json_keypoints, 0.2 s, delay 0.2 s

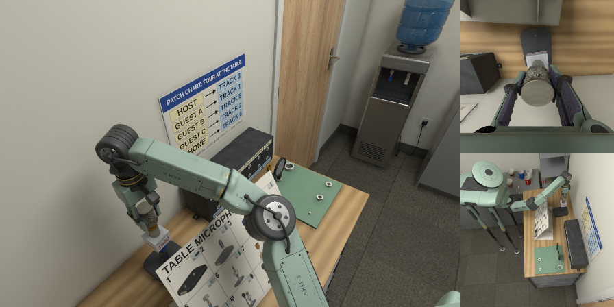R 776 89 249, 0 0 -100, -18 98 0, 41. Base. Camera 266 166 828, 62 -45 -64, -62 -78 -6
{"arm": {"points": [775.9, 89.5, 369.4, 781.6, 58.8, 249.6, 770.3, 119.0, 249.3]}, "base": [0.0, 0.0, 0.000]}

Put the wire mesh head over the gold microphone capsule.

{"arm": {"points": [775.9, 89.5, 353.2, 780.6, 63.7, 233.3, 771.0, 114.5, 233.1]}}
